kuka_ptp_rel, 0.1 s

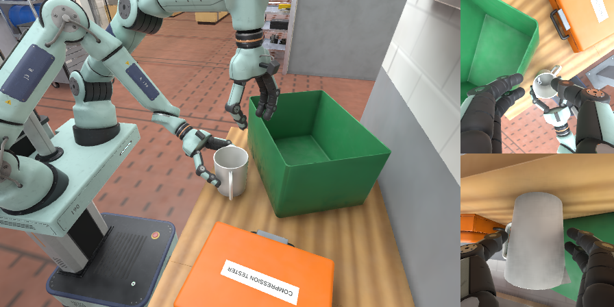R joints -70 64 -33 113 -103 47 52, 624 29 75, 82 -33 -48, 37 93 1, 113, tips 0 -69 177, 15 67 178, -15 67 178. L joints -25 50 4 44 -56 108 44, 704 3 299, 10 -4 -99, -64 -77 -4, 51, tips 0 38 176, 15 -36 178, -15 -36 178. Torso joints 519. Camera 739 -551 627, -14 76 -63, 99 17 -1

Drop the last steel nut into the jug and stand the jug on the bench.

R: PTP_REL {A1 -2.00, A2 -2.33, A3 -0.02, A4 3.23, A5 -2.11, A6 0.05, A7 1.28}
R: GRIP(122.3)
L: PTP_REL {A1 0.04, A2 -0.05, A3 0.03, A4 0.15, A5 0.05, A6 -0.14, A7 0.09}
L: GRIP(51.8)
